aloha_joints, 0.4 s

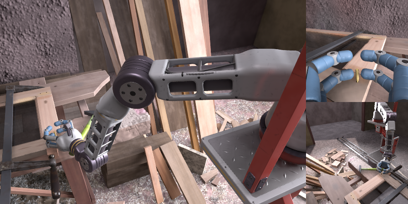R joints -56 95 67 32 -70 81, 754 582 74, 89 44 -9, 44 -90 0, 12, tips 18 -14 131, 18 14 131, -18 14 130, -18 -14 130. Torso joints 532. Base. Camera -66 549 819, 70 -34 -63, -41 -91 5
[-0.974, 1.665, 1.169, 0.556, -1.213, 1.405, 0.09, 0.018, -0.014, 0.131, 0.018, 0.014, 0.131, -0.018, 0.014, 0.130, -0.018, -0.014, 0.130, 0.532, 0.000, 0.000, 0.000]

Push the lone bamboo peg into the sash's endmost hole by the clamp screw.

[-0.953, 1.627, 1.214, 0.532, -1.218, 1.415, 0.09, 0.018, -0.014, 0.131, 0.018, 0.013, 0.131, -0.018, 0.015, 0.130, -0.018, -0.013, 0.131, 0.532, 0.000, 0.000, 0.000]
